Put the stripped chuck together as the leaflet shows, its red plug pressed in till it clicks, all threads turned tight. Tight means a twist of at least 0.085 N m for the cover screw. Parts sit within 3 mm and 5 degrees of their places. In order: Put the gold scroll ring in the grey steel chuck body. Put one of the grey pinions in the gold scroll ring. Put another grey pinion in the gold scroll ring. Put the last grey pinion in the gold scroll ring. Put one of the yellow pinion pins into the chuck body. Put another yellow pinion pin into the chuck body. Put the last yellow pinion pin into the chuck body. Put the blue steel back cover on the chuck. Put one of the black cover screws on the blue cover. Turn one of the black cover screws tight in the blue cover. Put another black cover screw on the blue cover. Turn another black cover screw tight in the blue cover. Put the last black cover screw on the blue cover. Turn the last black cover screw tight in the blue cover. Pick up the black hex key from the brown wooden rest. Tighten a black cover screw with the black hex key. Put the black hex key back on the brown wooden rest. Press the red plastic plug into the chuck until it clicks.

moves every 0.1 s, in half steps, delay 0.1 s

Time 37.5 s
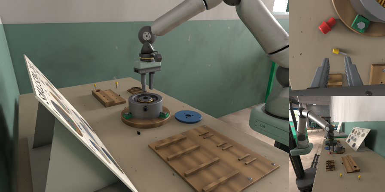C520 R503571467498600499412498453027e585474459

R502502500498598502500
R500502500496600504500
R502502500496600504500
R502502500496600502500
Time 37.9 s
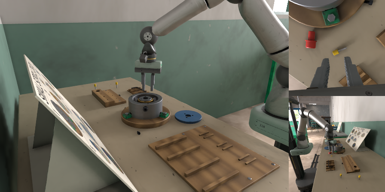C520 R503572467496600499404496527027e586472454

R500502500494598501500
R502502500494598501500
R502502500494598501500
R500502500492598501500
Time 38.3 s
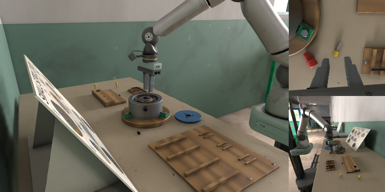C520 R504572467494600499441497581027e585472448

R500502500492600501500
R502502500492598501500
R502502500492598501500
R502502500490600501500
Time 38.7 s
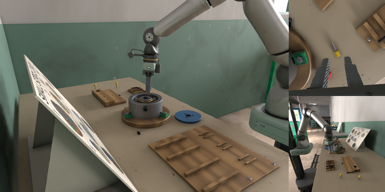C520 R504572467491600498522503597027e585472443

R502504498490600501500
R502504500490598501500
R500502502488598501500
R500502500488598501500
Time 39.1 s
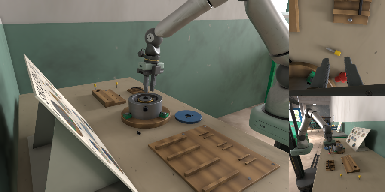C520 R504573467489599498583510555027e584472438

R502502500488598501500
R502502500488598501500
R500502500486598501500
R500502500486598501500
